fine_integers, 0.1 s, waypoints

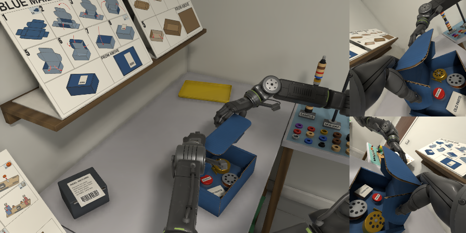R 531 -137 935, 11 43 -90, 41 80 44, 64, tips 13 4 106, 17 80 106, 3 80 105, -11 79 102, -24 79 90. L 516 36 935, 19 -39 -90, -55 71 -43, 75, tips 13 4 104, 18 -84 106, 3 -83 105, -10 -84 102, -23 -81 89. Base. Camera 116 594 1507, 57 -62 -54, -74 -67 0
53060,-13652,93537,6837,29674,7143,6401,1255,362,10635,1690,8035,10599,332,8010,10531,-1061,7867,10207,-2366,7928,9016,51564,3634,93466,-9415,28555,-6864,7535,1287,443,10432,1763,-8401,10559,320,-8304,10520,-1021,-8383,10209,-2286,-8097,8931,0,0,0

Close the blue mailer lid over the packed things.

53005,-13633,93541,6881,29734,7066,6072,1254,400,10577,1725,7567,10674,327,7982,10532,-1061,7788,10207,-2362,7965,8988,51493,3648,93474,-9513,28624,-6804,7313,1311,306,10488,1795,-8288,10574,316,-8359,10561,-1027,-8396,10231,-2352,-8310,8794,-15,12,-2
